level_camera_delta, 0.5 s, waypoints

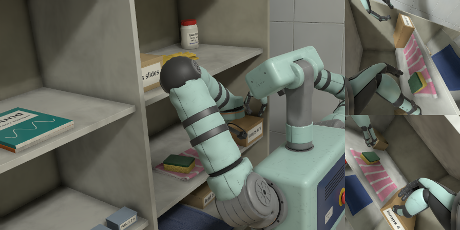R 249 535 1400, -11 99 11, -88 -15 46, 22, tips 13 22 104, 18 57 105, 3 57 105. L 50 560 1224, -57 82 6, -10 0 -100, 81, tips 13 9 103, 18 -85 106, 3 -88 105. Camera 684, -3 35 94, 100 8 0

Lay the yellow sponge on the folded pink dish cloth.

done
